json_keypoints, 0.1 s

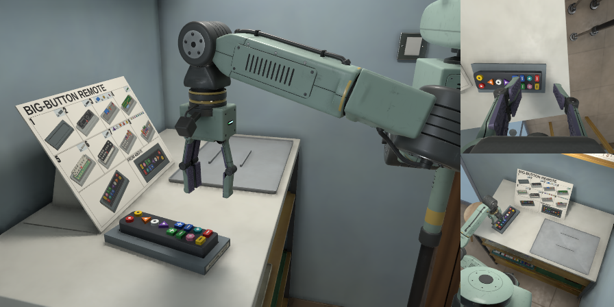R 620 263 140, 0 0 -100, -97 22 0, 60. Camera 444 846 419, 22 -92 -34, -97 -23 0
{"arm": {"points": [620.8, 262.7, 260.1, 659.4, 254.1, 139.9, 581.2, 271.9, 140.3]}}

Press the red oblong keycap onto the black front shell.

{"arm": {"points": [581.7, 247.3, 283.1, 634.5, 235.2, 162.7, 527.1, 259.7, 163.5]}}
